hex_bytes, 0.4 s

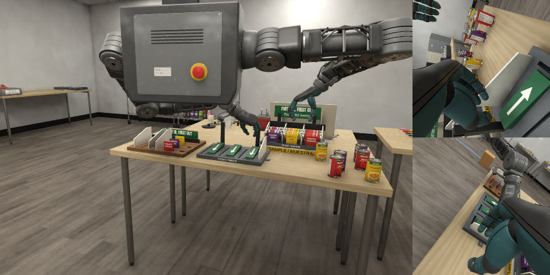R 407 195 1146, 0 100 0, -94 0 35, 49, tips 15 15 124, 21 79 126, 4 79 125, -13 79 122. L 225 303 1327, 26 81 52, -91 3 42, 20, tips 15 -29 124, 24 -64 125, 6 -64 125, -10 -40 66. Base. Camera 431, 0 24 97, 100 0 0

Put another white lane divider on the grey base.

8008008008008008007E580080080080080080080080080080080080084BCCB7BA7E89947E8CBD800800800800800800800800800800800800800800800
